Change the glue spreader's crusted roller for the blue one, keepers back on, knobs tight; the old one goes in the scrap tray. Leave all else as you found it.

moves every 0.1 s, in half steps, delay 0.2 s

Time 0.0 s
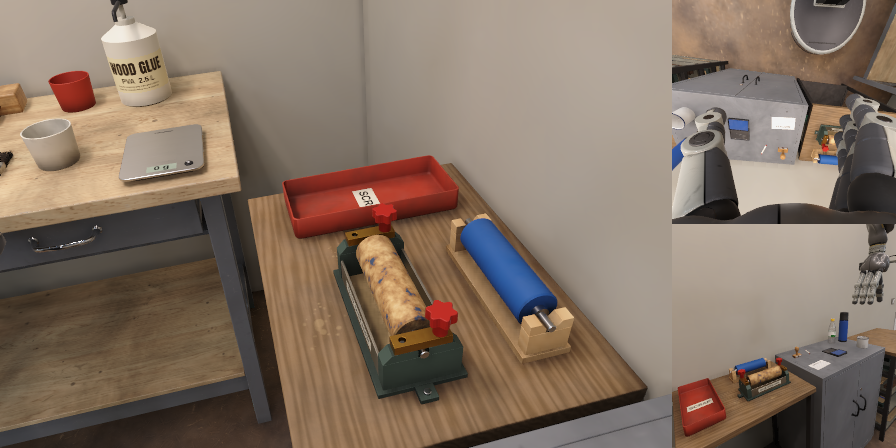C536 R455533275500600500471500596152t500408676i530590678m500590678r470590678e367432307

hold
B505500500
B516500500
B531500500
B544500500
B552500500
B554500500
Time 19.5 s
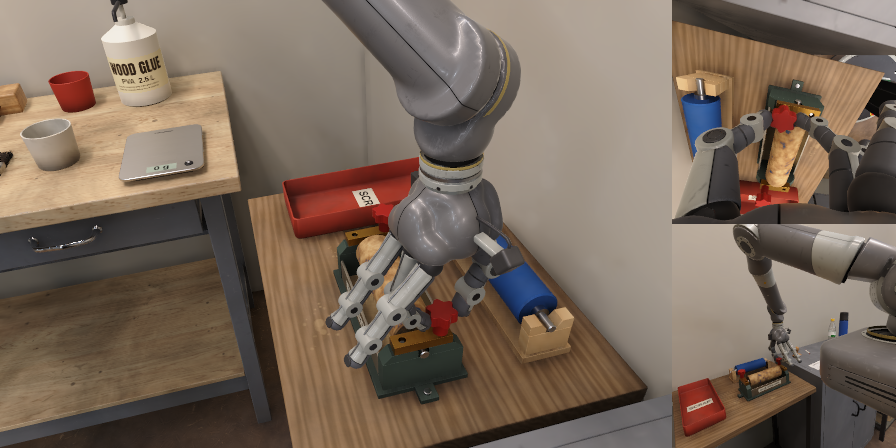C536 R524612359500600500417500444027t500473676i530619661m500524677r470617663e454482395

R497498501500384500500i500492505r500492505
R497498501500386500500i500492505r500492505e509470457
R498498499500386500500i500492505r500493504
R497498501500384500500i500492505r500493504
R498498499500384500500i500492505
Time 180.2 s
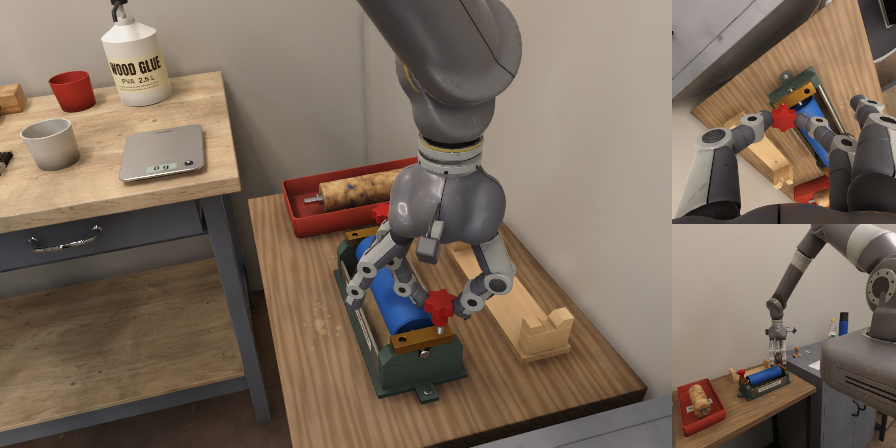C536 R524607359500600500408501540026t500474675i530595676m500523677r470596676e463466330

R501504498
R502508501
R502510501
R500510500
R498510499
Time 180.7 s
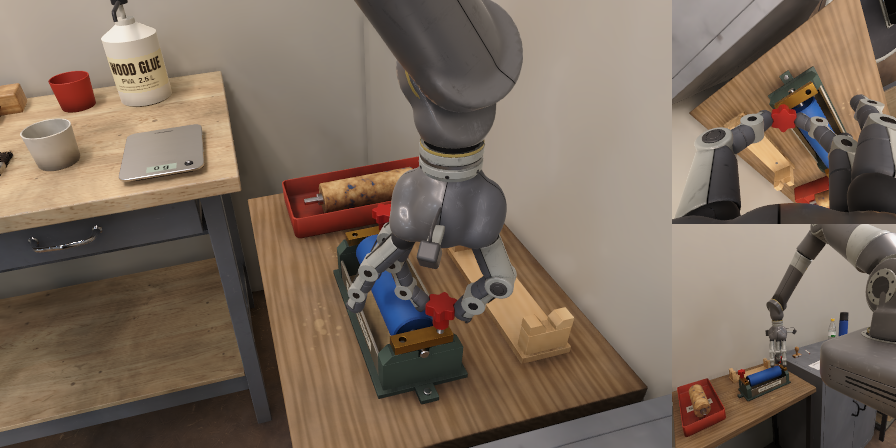C536 R524609359500600500408501540026t500474675i530595676m500523677r470594676e464467330

R500510500
R500508500
R500500500
hold
hold
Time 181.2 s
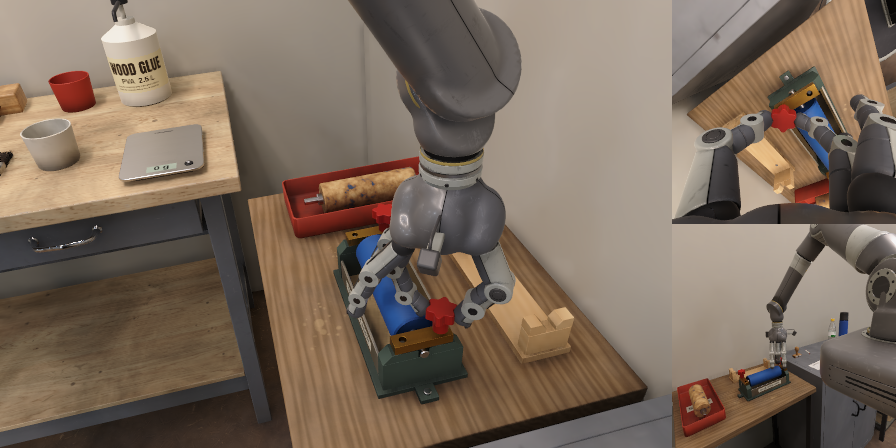C536 R524611359500600500408501540026t500473675i530595676m500523677r470594676e464468330

hold
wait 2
R500500500500548500500
R500500500500596500500
R500500500500612500500
R500500500500614500500
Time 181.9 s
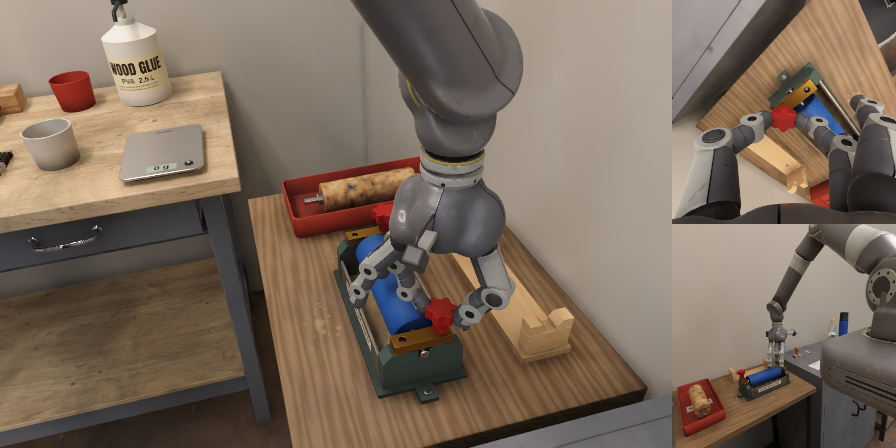C536 R524611359500600500428500570026t500473675i530595676m500523677r470595676e464467333

R500500500500616500500
R500500500500616500500
R500500500500616500500
R500500500500616500500
R500500500498616499500
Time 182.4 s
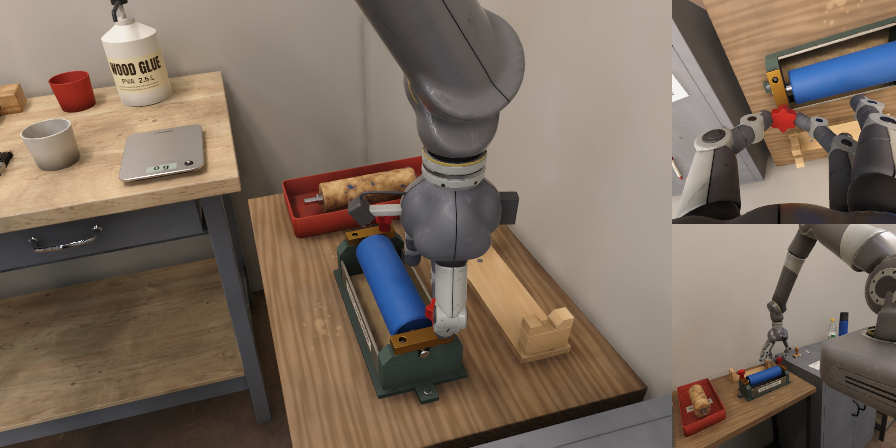C536 R524611359500600500531500595026t500473675i530595676m500523677r470595676e463465344

R500500500498616499500
R501500498500616500500
R501500498500616500500
R498500499500616500500
R498500499500616500500
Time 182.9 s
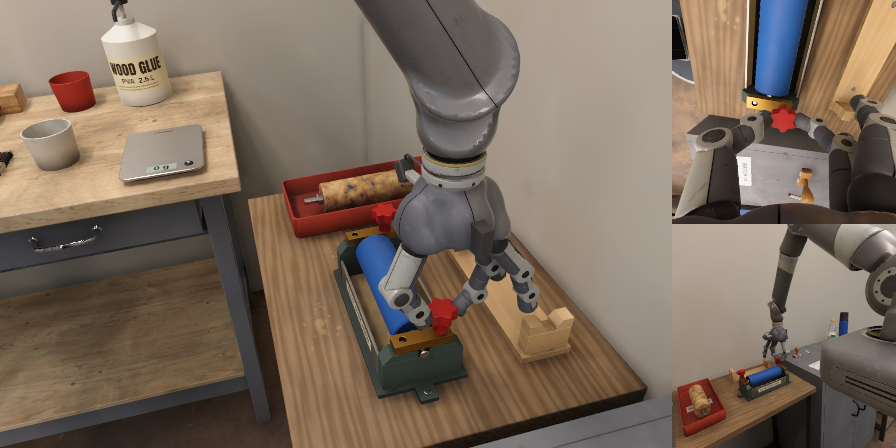C536 R524611359500600500599500513026t500473675i530595676m500523677r470595676e461465357

R500502500500616500500
R500502500500616500500e491516560
R498500499500616500500
R498500499499616502500
R500502500499616502500
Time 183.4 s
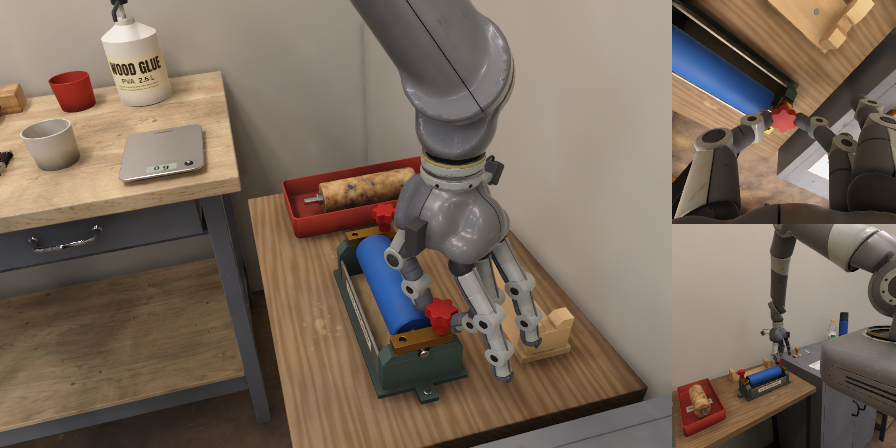C536 R524611359500600500555500416026t500473675i530595676m500523677r470595676e459468372

R500500500498614499500
R498500499498614499500
R500502500500616500500
R500502500500616500500
R500500500498610499500
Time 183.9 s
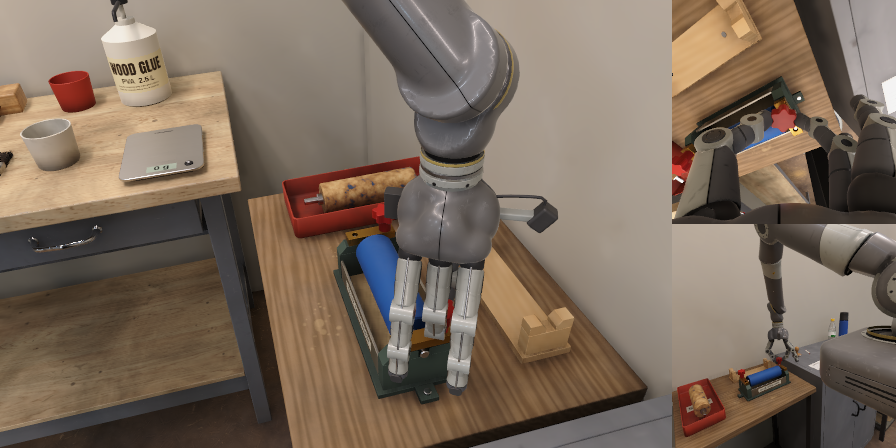C536 R524611359500600500448500414026t500473675i530595676m500523677r470595676e456476386

R500500500498572499500
hold
hold
hold
R500500500500500500500t500512496m500481493
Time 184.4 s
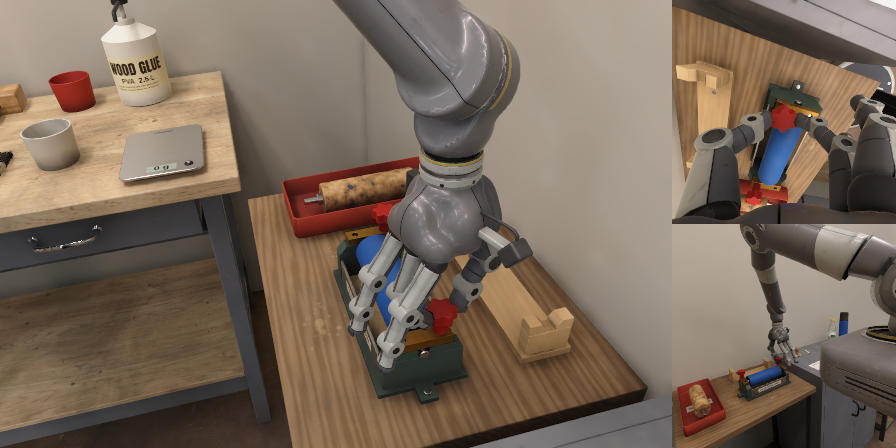C536 R524611359500600499412500453026t500473675i530595676m500523677r470595676e454480394

Rt500501500m500498500
Rt500499500m500501500
R498502499500492500500t500497500m500502500
R498502499502450501500t500497500m500503500
R501500498502408501500t500494500i500507497m500506500r500507497
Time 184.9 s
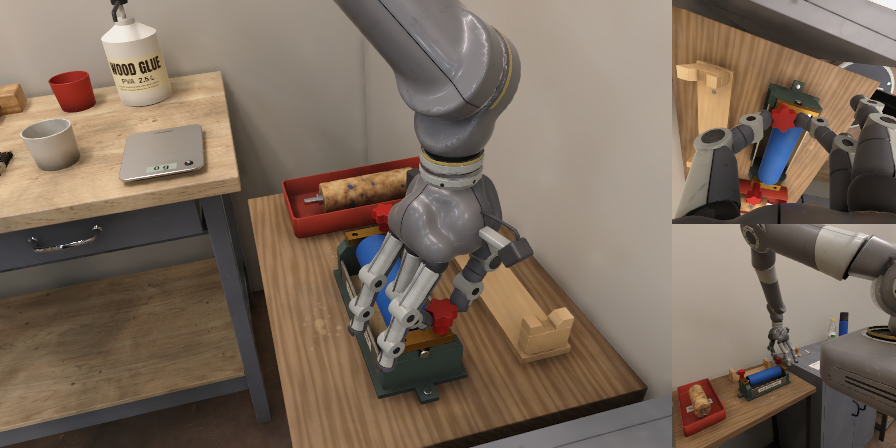C536 R524611359500600499413500451031t500471675i530595676m500525678r470595676e454480393

R501498498500390500500t500494500i500518490m500506500r500518490
R500498500500388500500t500494500i500520488r500520488
R499498502500388500500t500498500i500518488r500518488
R500498500500386500500i500513490m500501500r500513490
R500500500502388501500t500501500i500509493r500509493
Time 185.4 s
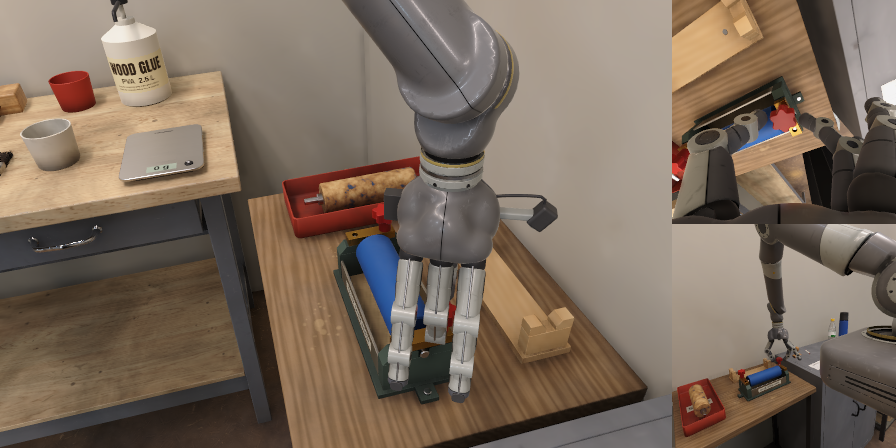C536 R524611359500600499494499400044t500464675i530615665m500532678r470614665e457472381

R500500500502388501500i500506495r500506495
R500498500500388500500
R500498500500388500500
R500500500502388501500r500501499
R501500498501388503500
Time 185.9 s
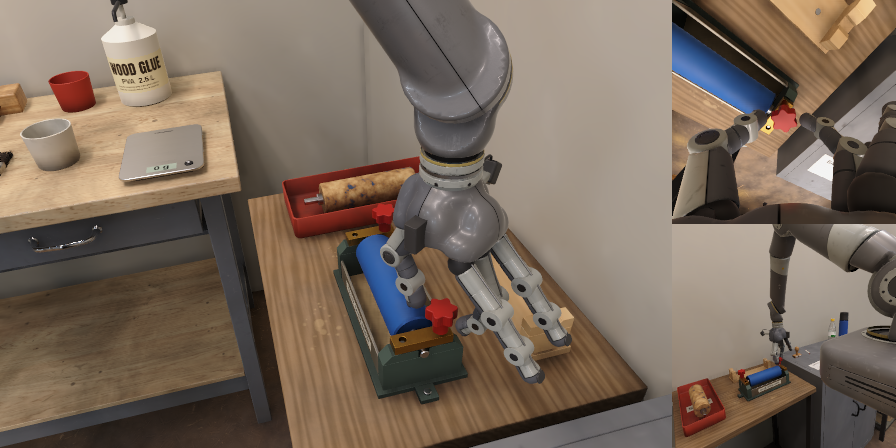C536 R524611359500600500586500449044t500465675i530624657m500532678r470624657e459467366

R501500498500388500500
R500498500500388500500
R498498499500390500500
R500500500502390501500
R500500500502388501500
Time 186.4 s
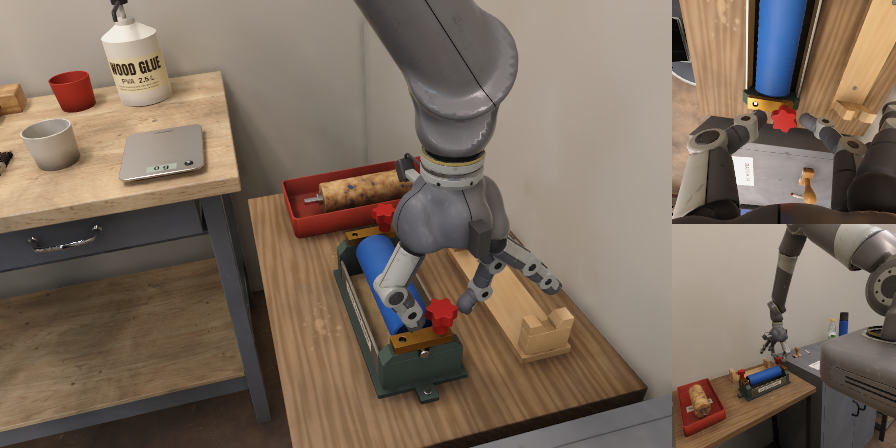C536 R524610359500600500585500552044t500465675i530624657m500532678r470624657e461465353

R500500500500388500500
R500500500500388500500
R500500500500388500500
R501500498500390500500
R500500500500390500500
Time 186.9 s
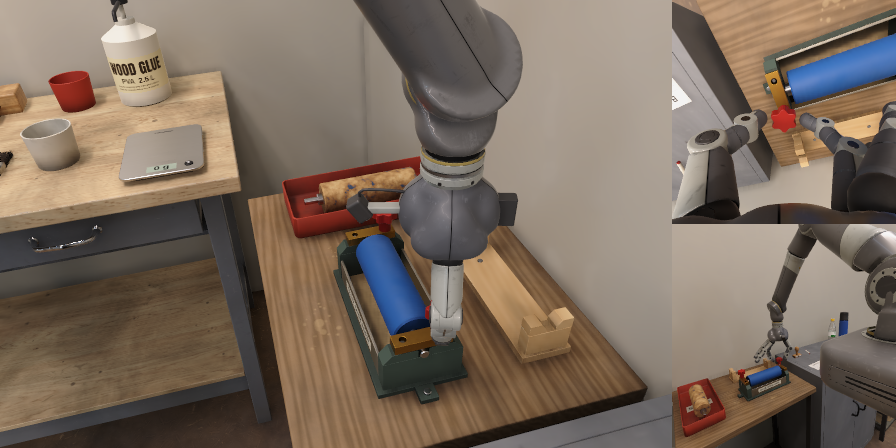C536 R524610359500600500493500600044t500465675i530624657m500532678r470624657e463466340

R500498500500388500500
R500500500500396500500
R500500500500436500500
R500500500
hold
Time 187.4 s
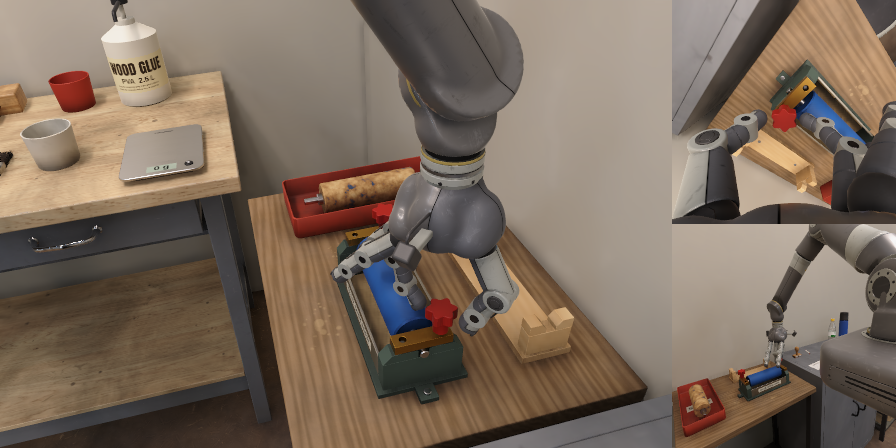C536 R524610359500600500416500554044t500465675i530624657m500532678r470624657e464468330

hold
Rt500504500m500496500
hold
Rt500504500m500496500
Rt500504500m500496500
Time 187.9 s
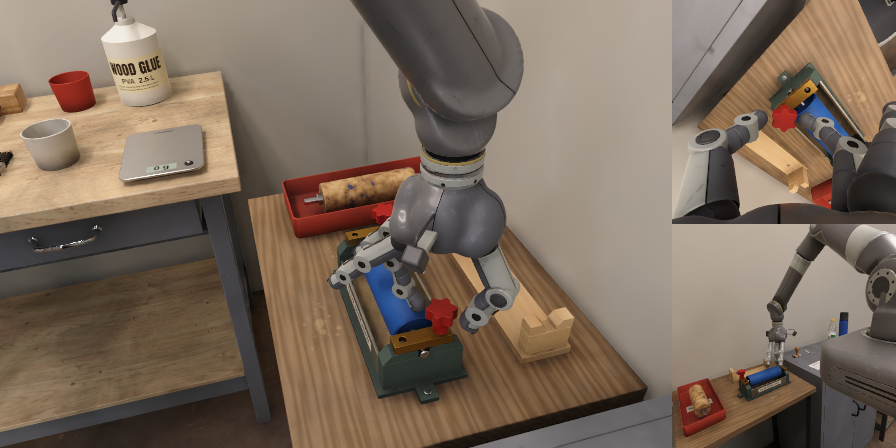C536 R524610359500600500416500554039t500467675i530624657m500529678r470624657e464468330

Rt500504500m500496500
R500500500500510500500t500504500m500496500
R500500500500548500500t500504500m500501500
R500500500500590500500t500504500m500501500e497490537
R500500500500610500500t500505499i500498502m500489497r500498502
R499500502500614500500t500513496i500493506m500474491r500494505
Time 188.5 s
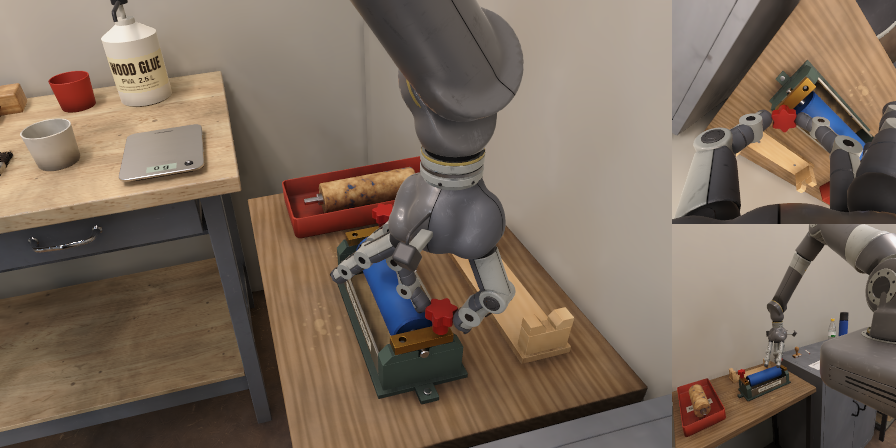C536 R524610359500600500432500574032t500472676i530624657m500527678r470624657e464467335

R499500502500616500500t500521492m500463484r500493506
R500500500500616500500i500492506m500466485r500492506
R500500500500616500500t500523491i500492506m500466485r500492506
R500500500500616500500i500492506r500492506
R500500500500616500500i500492505r500492505
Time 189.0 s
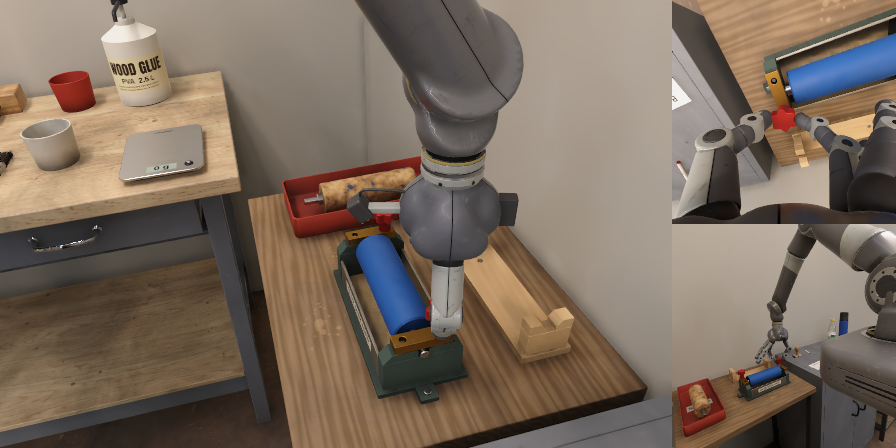C536 R524611359500600500536500593028t500473675i530616664m500524678r470616663e463465346

R500500500500614500500i500492505r500492505
R500500500500614500500i500492505r500492505
R500500500500616500500i500492505r500492505
R500500500500616500500i500492504r500492504
R500500500499616502500i500495502r500493504e490510559
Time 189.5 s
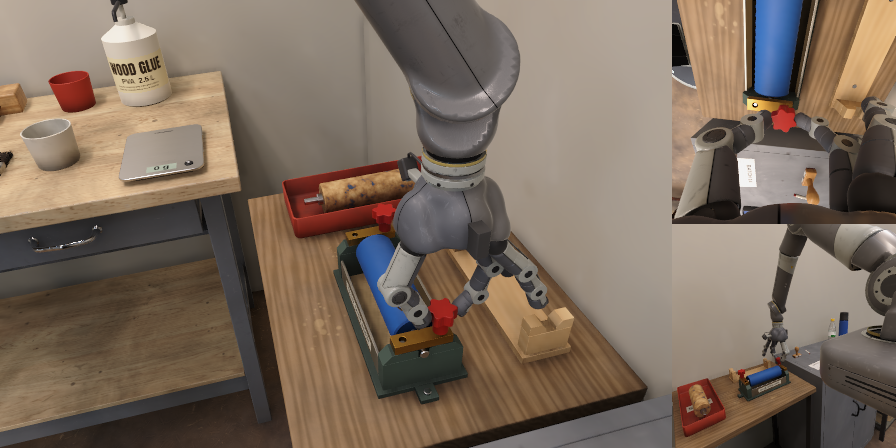C536 R524611359500600500600500508028t500473675i530604672m500524678r470605671e461465359

R500500500499616502500i500497501r500494503
R500500500498614499500i500496501
R500500500498614499500
R500500500500616500500
R500500500500616500500
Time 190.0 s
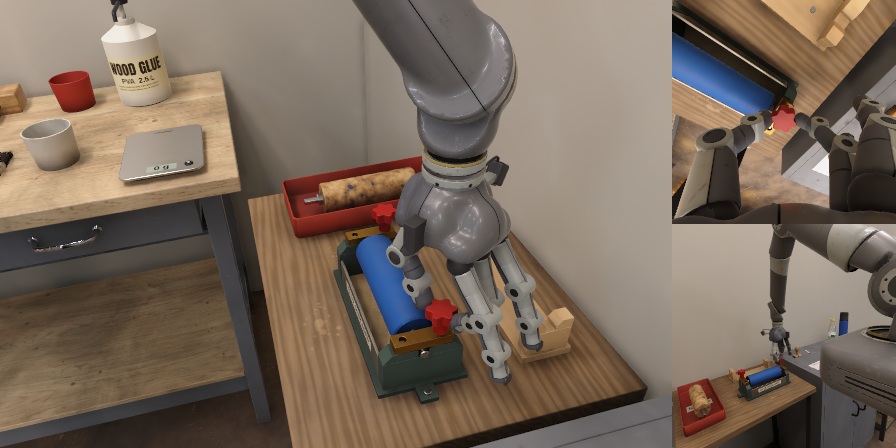C536 R524611359500600500551500414028t500473675i530595676m500524678r470596676e458469374

R500500500500616500500
R500500500500616500500
R500500500500614500500
R500500500500614500500
R500500500499610502500
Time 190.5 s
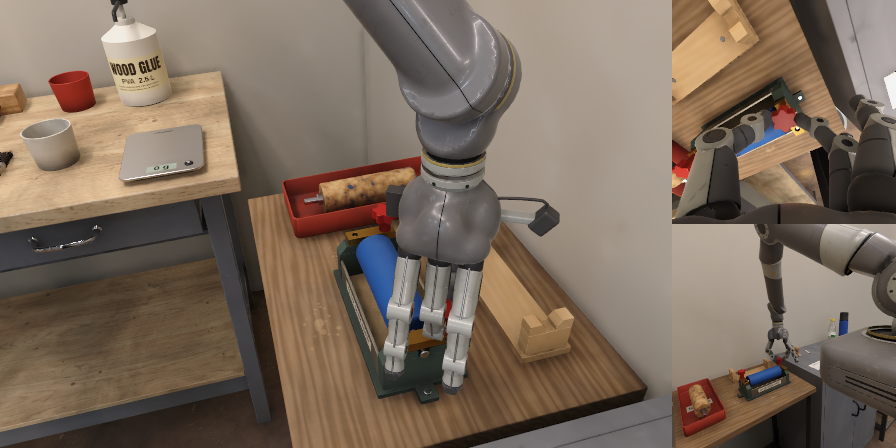C536 R524611359500600501444500417028t500473675i530594676m500524678r470595676e456476388

R500498500499572502500
R500498500498526499500
hold
hold
hold
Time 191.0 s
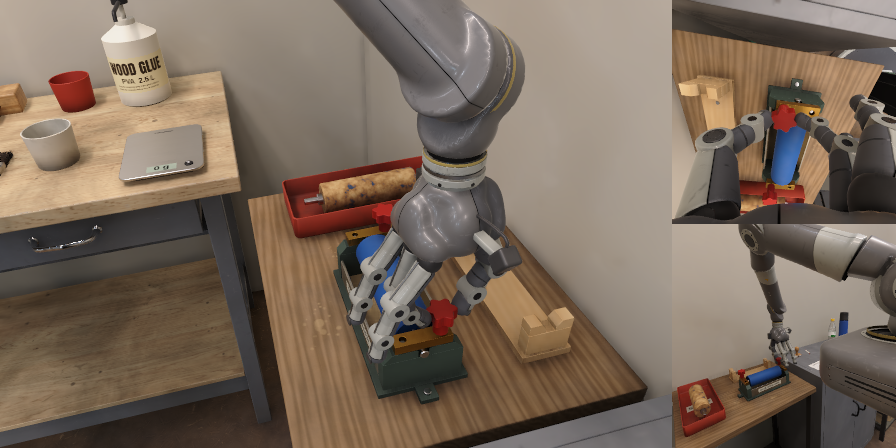C536 R524611359500600500405500469028t500473675i530594676m500524678r470595676e454482395

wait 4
Rt500512496m500480493
R500498500500498500500t500501500m500498500
Rt500499500m500501500
R500498500500492500500t500497500m500502500
R500500500500452500500t500497499m500503499
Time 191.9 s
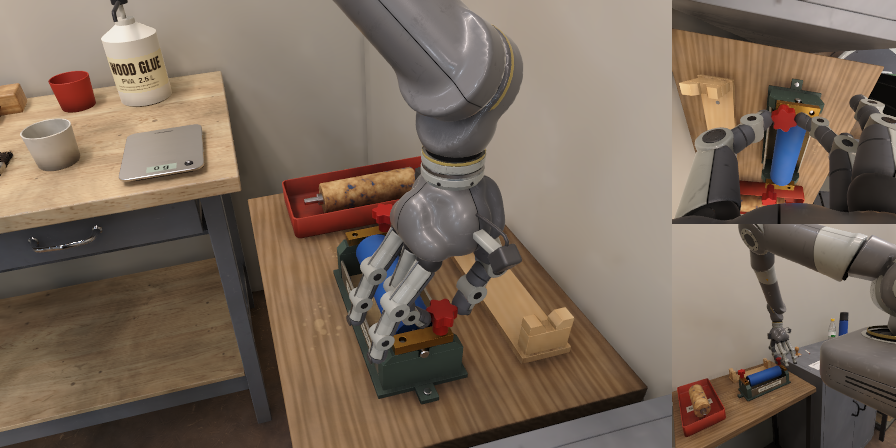C536 R524610359500600500405500468031t500472676i530594676m500526678r470595676e454482395

R498500499500408500500t500494500i500507497m500505500r500507497
R498498499502390501500t500495500i500515492m500505500r500517491
R500498500502388501500i500521488r500517490
R500500500500386500500i500519488r500514490
R500500500500386500500i500515489r500511491
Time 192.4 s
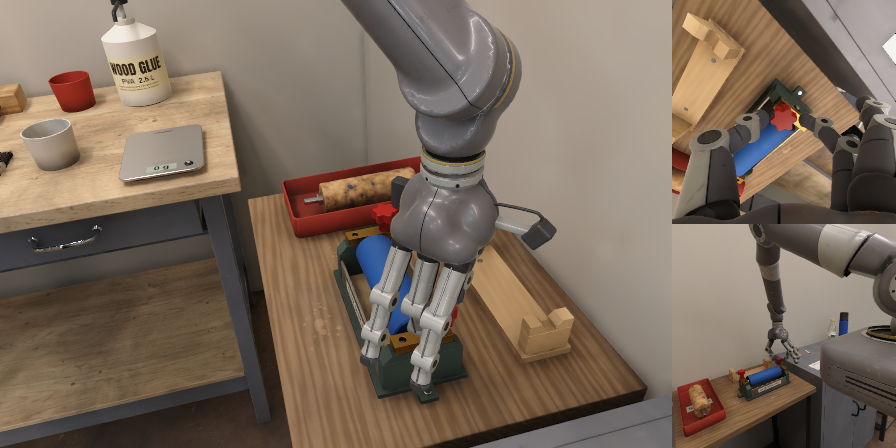C536 R524610359500600500457500410042t500466675i530607669m500532678r470609669e456474385

R500500500500388500500i500509493r500512491
R500500500502388501500i500506495
R500500500502388501500r500505496
R501498498500388500500
R498498499500388500500i500501499
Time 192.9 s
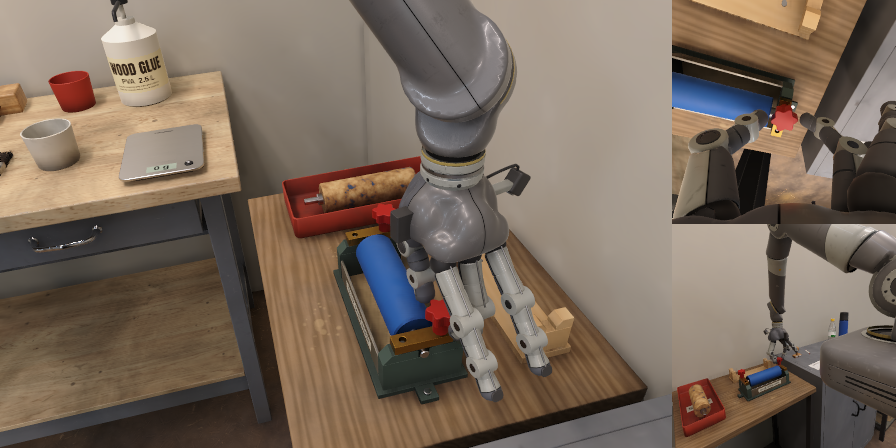C536 R524611359500600500561500421043t500466675i530623658m500532678r470624658e459468371

R500500500502388501500
R500500500502390501500
R500500500500390500500
R498500499500388500500
R498500499500388500500
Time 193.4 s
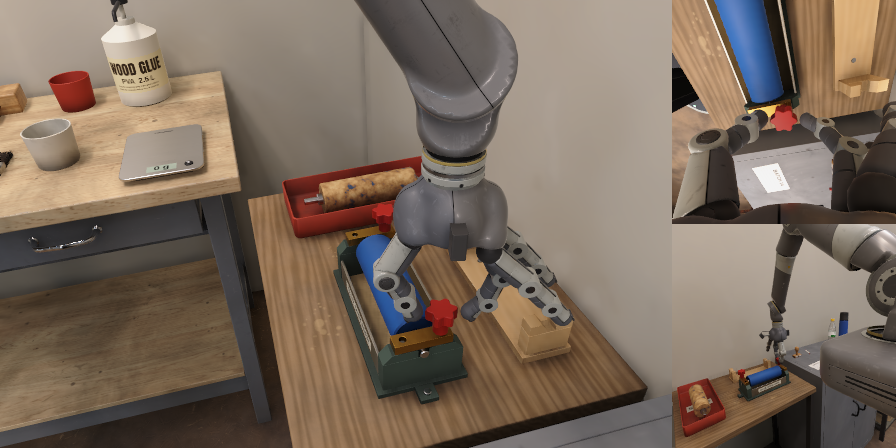C536 R524610359500600500598500517043t500466675i530624657m500532678r470624657e461465357

R501500498500388500500
R500500500502388501500
R500500500502388501500
R500500500500388500500
R500500500500390500500
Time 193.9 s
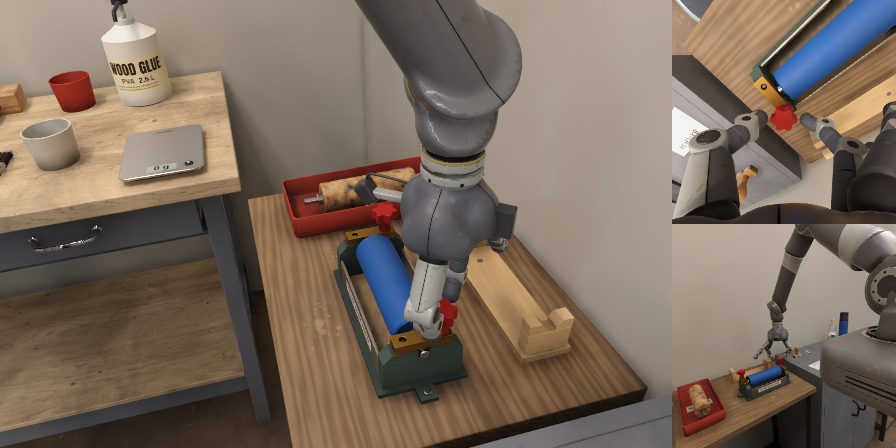C536 R524610359500600500530500595043t500466675i530624657m500532678r470624657e463465344

R500500500500390500500
R500500500500388500500e504508465
R500500500500396500500
R500500500500436500500
R500500500
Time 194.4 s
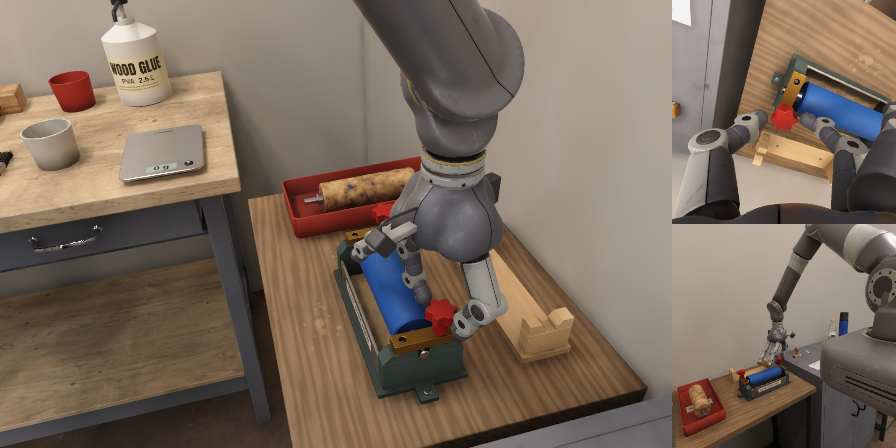C536 R524610359500600500431500573043t500466675i530624657m500532678r470624657e464467333

R500500500500498500500
hold
hold
hold
hold
R499500502
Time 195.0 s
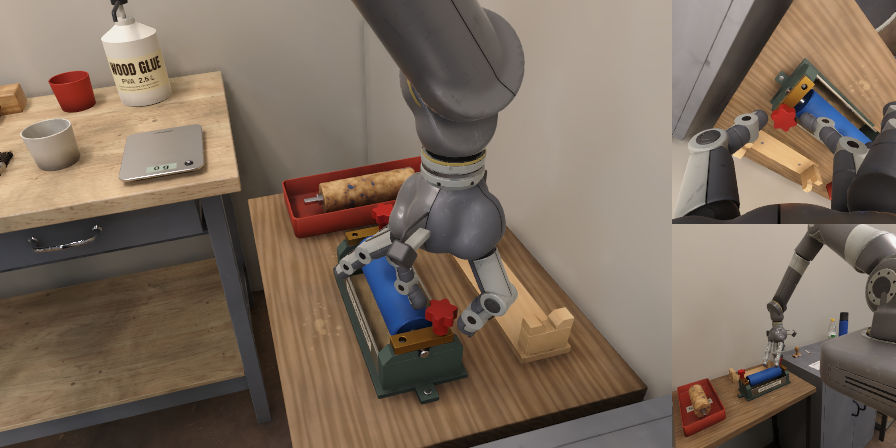C536 R524610359500600500425500566043t500466675i530624657m500532678r470624657e464467332

hold
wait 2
Rt500504500m500495500
hold
R500502500500502500500m500495500
Rt500504500m500495500
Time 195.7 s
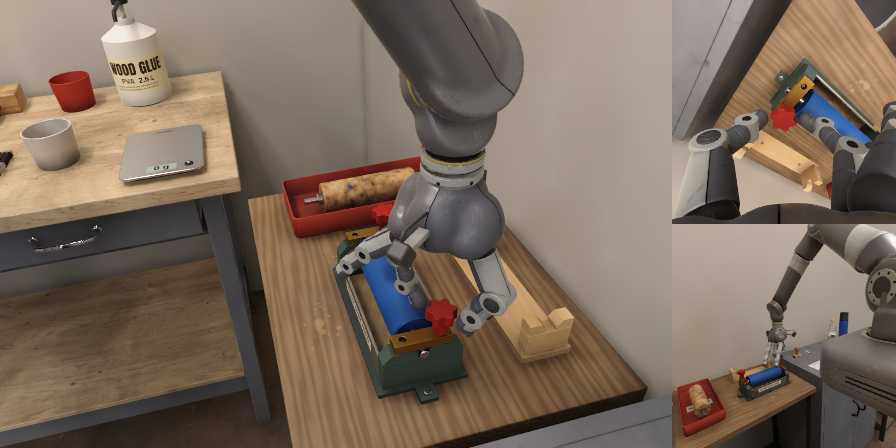C536 R524610359500600500425500566038t500468675i530624657m500529678r470624657e464467333

R500500500t500504500m500495500
R500498500500510500500m500495500
R500498500500550500500i500500501m500494498
R500500500500594500500t500511497i500496504m500481493r500495504
R500500500500614500500t500519493i500493506m500469486r500493506
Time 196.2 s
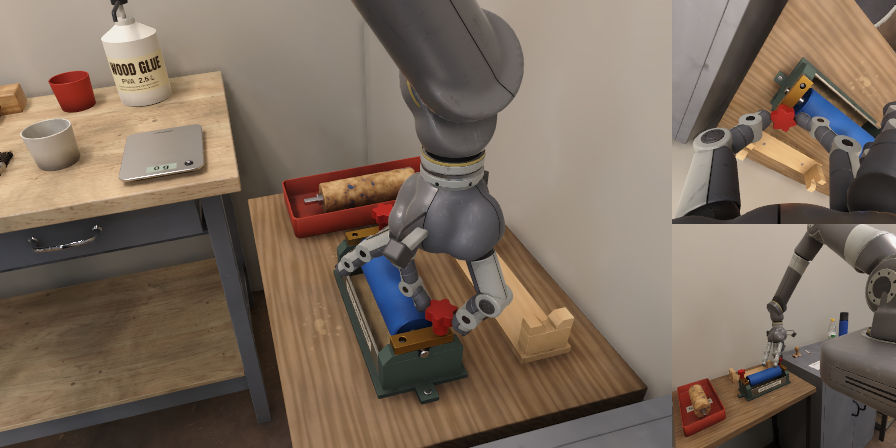C536 R524611359500600500437500578031t500471676i530625657m500526679r470624657e464467334

R500500500500616500500t500522491i500493506m500466484r500492506
R501498498500616500500t500523491i500492506m500466484r500492506
R500498500500616500500t500522492i500492506m500466485r500492506
R498498499500616500500i500492506r500492505
R498498499500614500500i500492505r500492505
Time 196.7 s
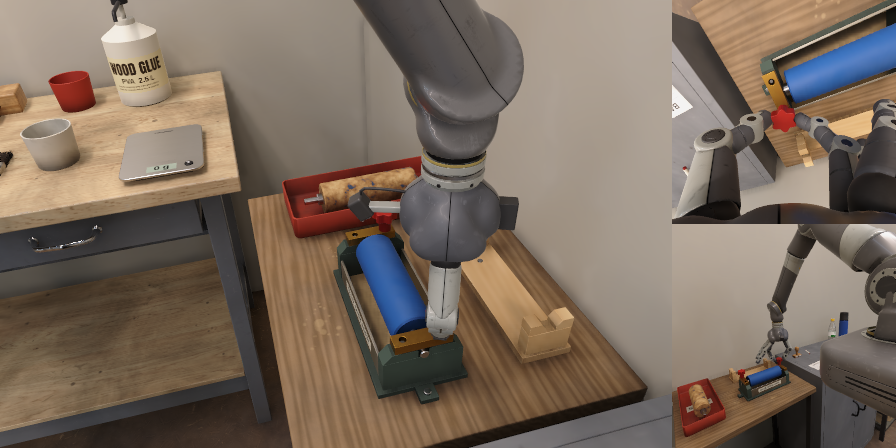C536 R524611359500600500542500591028t500473675i530614665m500524677r470614666e463465346

R498498499500616500500i500492505r500492505
R498498499498616499500i500492505r500492505
R500498500498616499500i500492505r500492505e491504560
R499498502500616500500r500493504
R499498502500614500500
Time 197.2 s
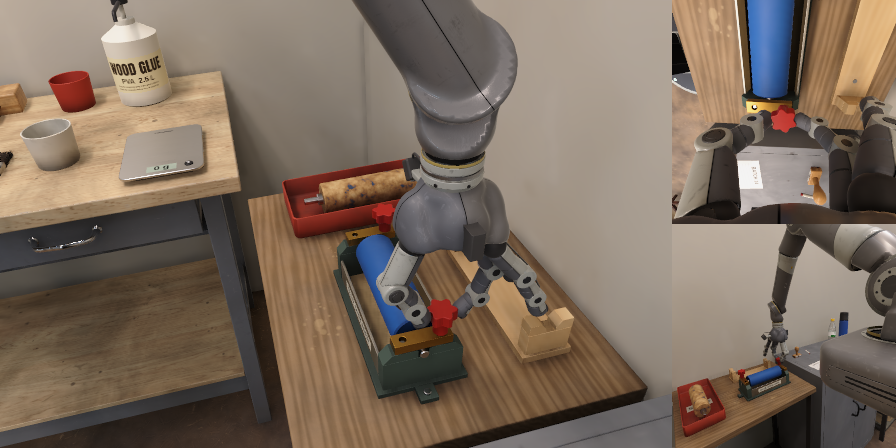C536 R524611359501600500600499501027t500473675i530603673m500524678r470601673e461466359

R500498500500614500500
R499498502500616500500
R499498502500616500500
R500498500500614500500
R499498502500616500500
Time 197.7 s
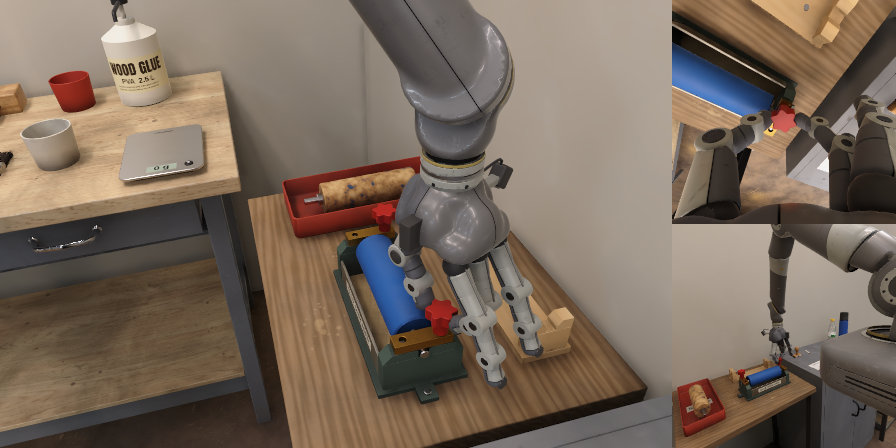C536 R524611359500600500544500410027t500473675i530599675m500524678r470597676e459469373

R499498502500616500500
R500498500500614500500
R500498500500614500500
R500498500500616500500
R500498500500616500500
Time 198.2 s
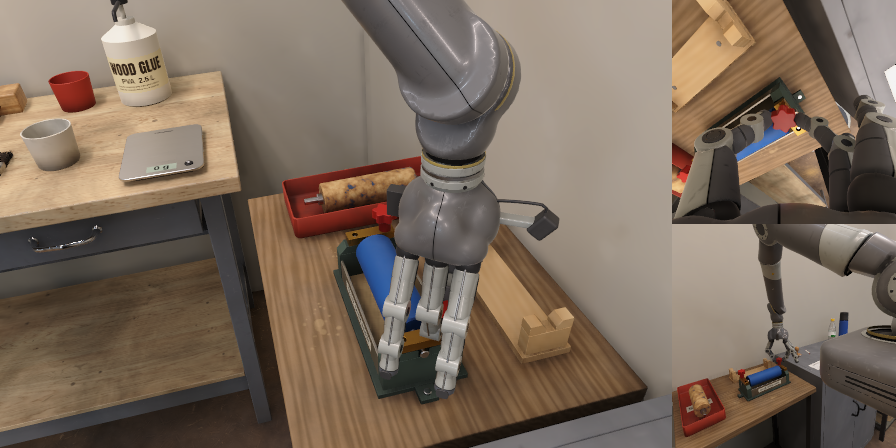C536 R524611359500600500439500421027t500473675i530599675m500524678r470597676e456476387

R500498500500608500500
R500498500498566499500
R500498500498522499500
hold
hold
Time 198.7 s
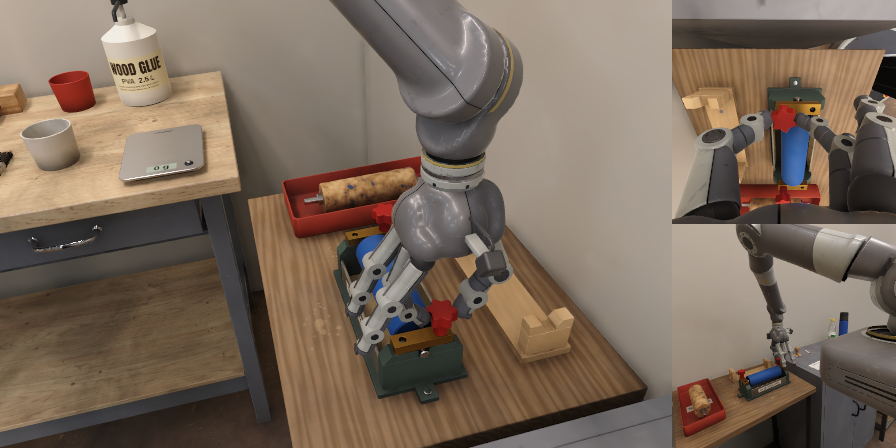C536 R524611359500600500401500484027t500473675i530599675m500524678r470597676e454484397

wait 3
R500496500
hold
hold
Rt500511497m500482494
Rt500501500m500499500
R500496500501498498500t500499500m500501500
R500498500500490500500t500497500m500502500
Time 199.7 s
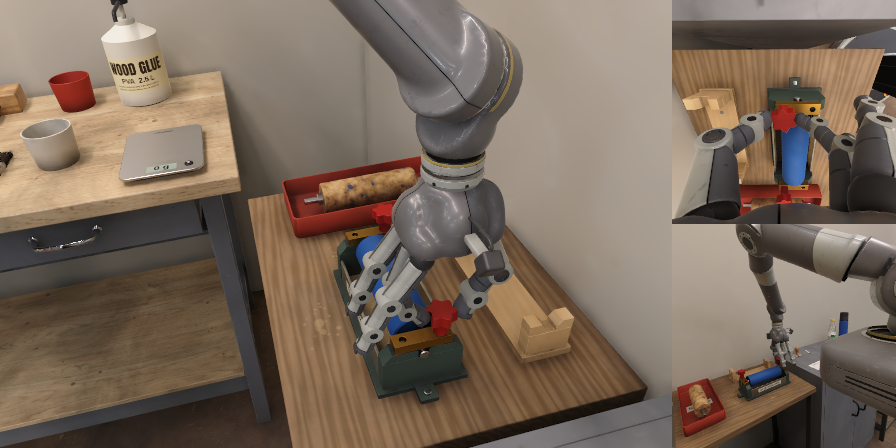C536 R524611359500600500401500483029t500472676i530599675m500525678r470597676e453483397

R500500500500452500500t500496499m500502499
R500500500500408500500t500494500i500507496m500506500r500508496
R499500497500390500500t500496500i500514491m500506500r500516491
R499500497500388500500i500514491m500504500r500520487
R500500500502388501500i500514490r500516488
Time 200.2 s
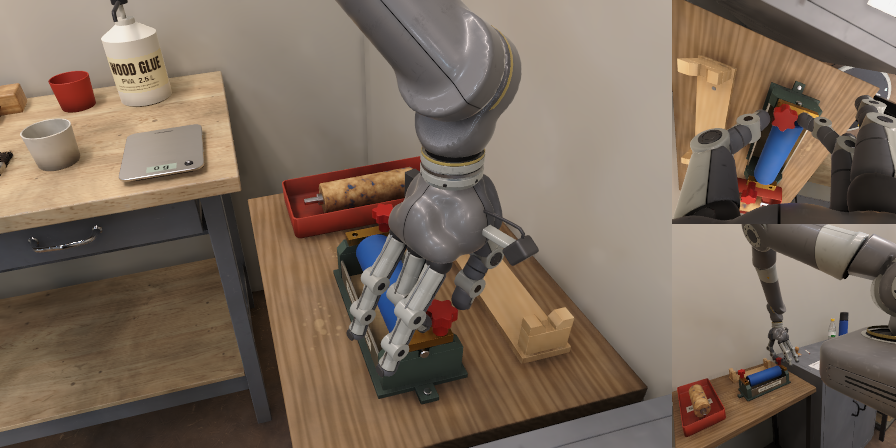C536 R524611359500600500427500431041t500467675i530605672m500531678r470605672e455477390

R499498502502388501500t500499501i500513490r500510492
R500498500500388500500i500510492r500509493
R498500499500388500500r500509492
R500500500500388500500i500503497r500505496
R500500500500388500500r500504496
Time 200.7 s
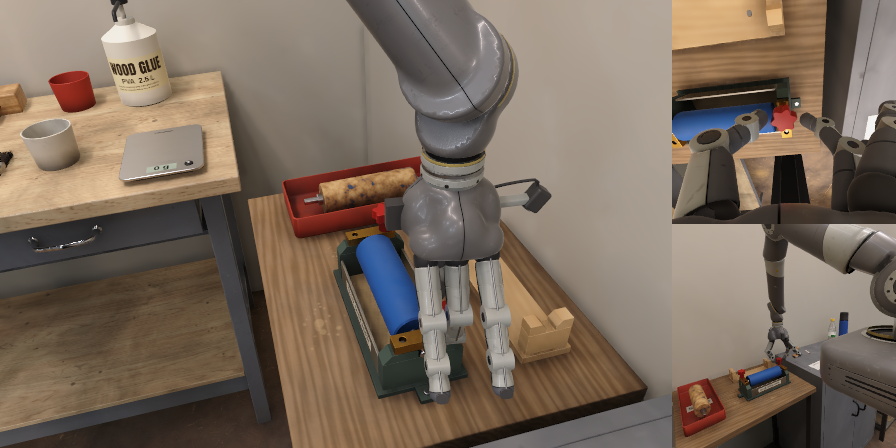C536 R524611359500600500528500404044t500466676i530623659m500532678r470621660e458470375

R500500500500388500500
R500500500500388500500
R500498500499388502500r500501499
R498500499499388502500
R500500500502388501500
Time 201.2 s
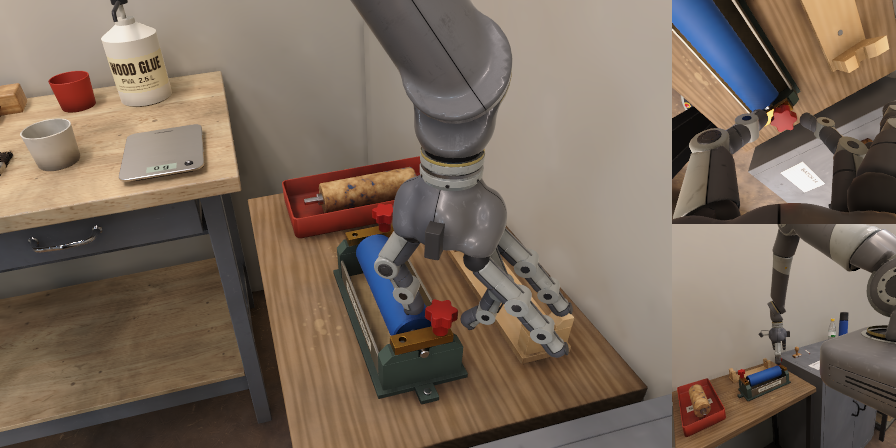C536 R524611359500600499598500480044t500466676i530624657m500532678r470625657e460466362

R500500500502388501500
R501498498500388500500
R498500499500388500500
R498500499500390500500
R500500500500390500500e505504464
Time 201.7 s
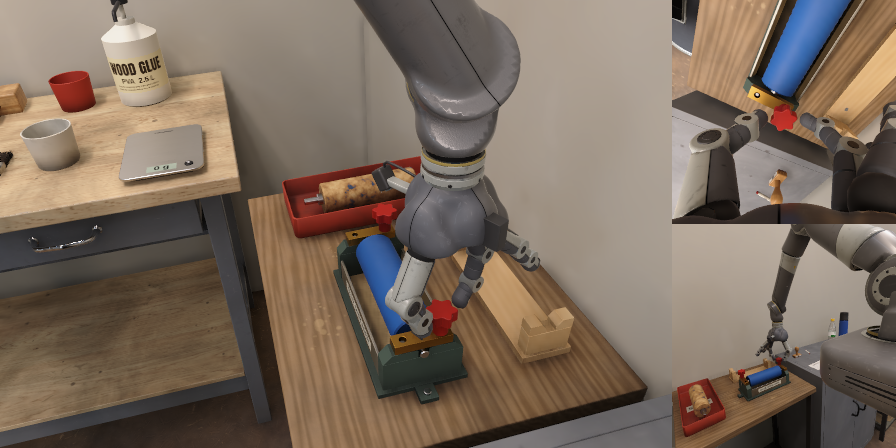C536 R524611359500600500563500578044t500466676i530624657m500532678r470625657e462465348

R500500500500388500500
R500500500499388502500
R500500500499388502500
R500500500500396500500
R500500500502436501500
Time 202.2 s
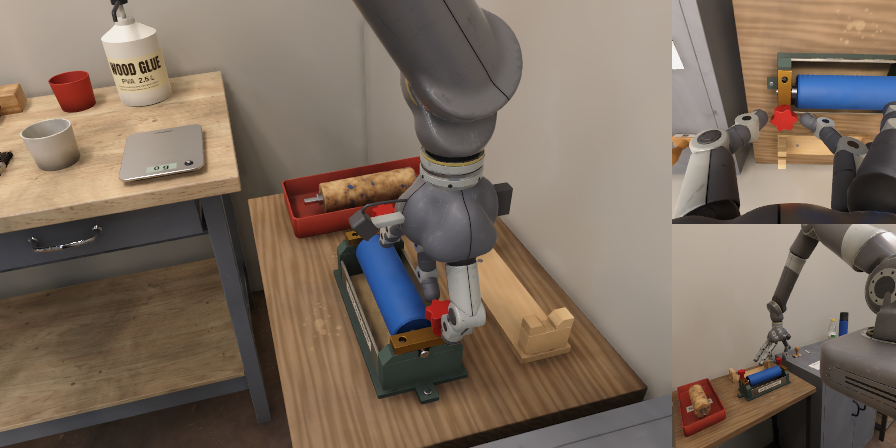C536 R524611359500600499460501592044t500466676i530624657m500532678r470625657e464466337

hold
hold
hold
hold
hold
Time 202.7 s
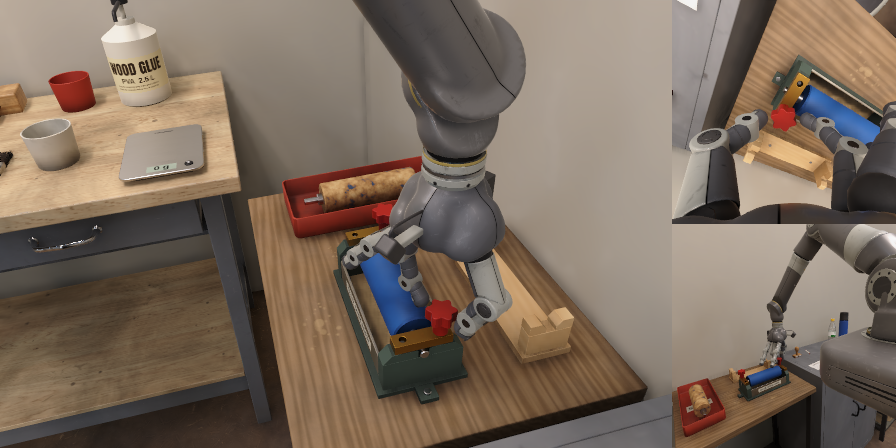C536 R524611359500600500436500577044t500466676i530624657m500532678r470625657e464467334

hold
R500502500
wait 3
Rt500506500m500495500
hold
Rt500506500m500495500
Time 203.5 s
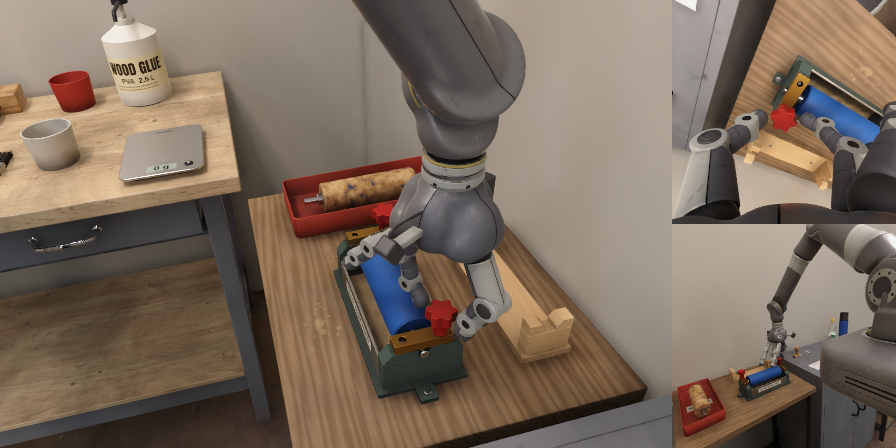C536 R524611359500600500436500577042t500466676i530624657m500532678r470625657e464467334

Rt500506500m500495500
Rt500506500m500495500
R500500500500510500500t500501500m500499500
R500500500500552500500t500509497i500497503m500488496r500497503
R499500502500594500500t500517493i500494505m500474490r500493506
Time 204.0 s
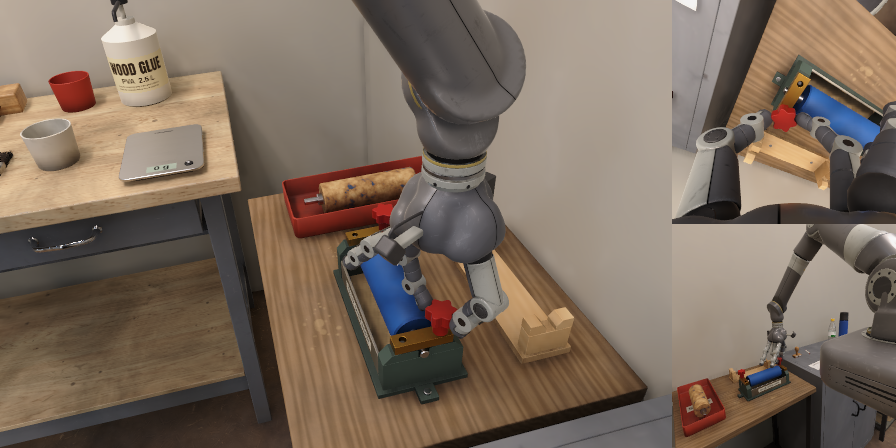C536 R524611359500600500439500579031t500472677i530624657m500527679r470625657e464467334

R498500499498612499500t500524490i500493506m500465484r500493506
R500500500498616499500i500492506r500492506
R500498500500616500500t500523491i500492506m500466485r500492506
R500498500500616500500i500492506r500492506
R500498500500616500500i500492505r500492505
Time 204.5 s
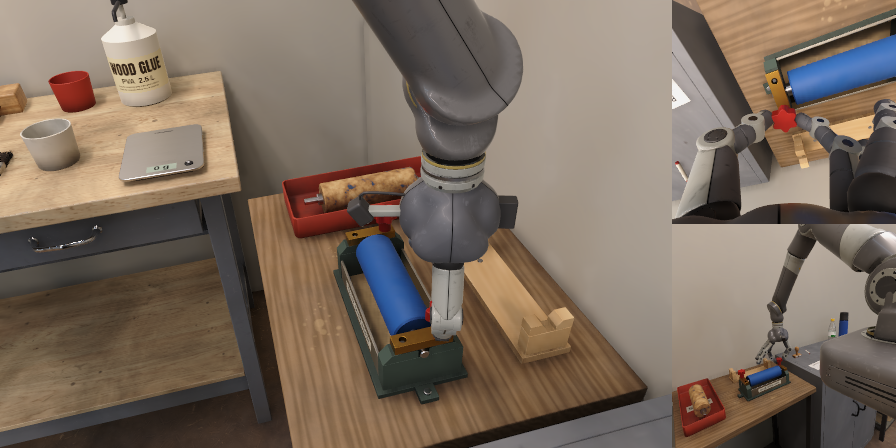C536 R524611359500600500536500593027t500474676i530615665m500525677r470615665e463466345

R500498500500616500500i500492505r500492505
R500498500500616500500i500492505r500492505e492500555
R500498500498616499500i500492505r500492505
R500498500498616499500i500492504r500492504
R500498500500616500500
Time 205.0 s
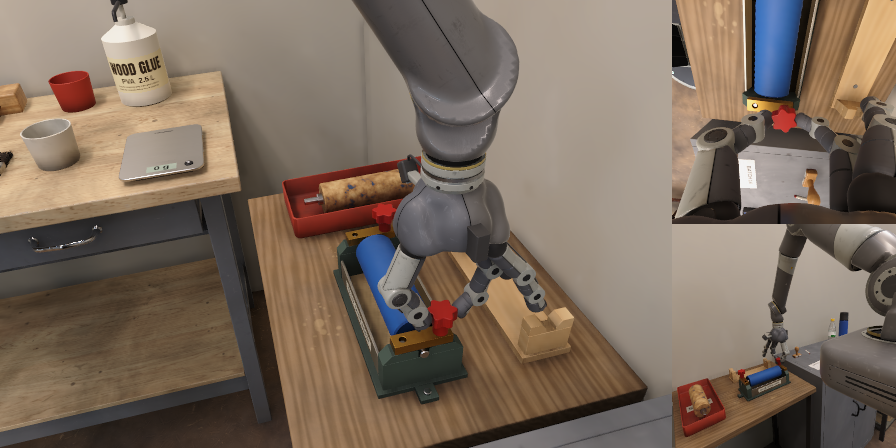C536 R524611359500600500600500508027t500474676i530603672m500525677r470603673e461466359

R500498500500614500500i500495502r500496502
R500498500500614500500i500496502r500496501
R500498500500616500500
R500498500500616500500
R500498500500616500500
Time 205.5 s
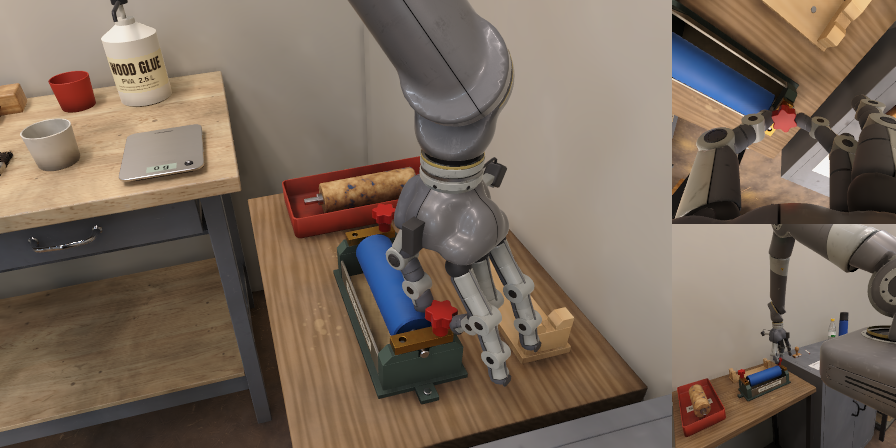C536 R524611359500600500550500414027t500474676i530595676m500525677r470594676e459469373

R501498498500616500500
R501498498500614500500
R501498498500614500500
R500498500500616500500
R500498500500616500500
